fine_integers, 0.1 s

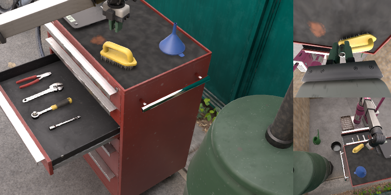R 334 1074 1084, 0 0 -100, 93 38 0, 17. Camera 1425 346 1971, -55 46 -70, 59 80 7
33423,107439,108443,-17553,-26040,-35,1661

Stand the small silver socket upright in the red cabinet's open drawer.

34982,101930,108690,-17045,-26383,57,1324
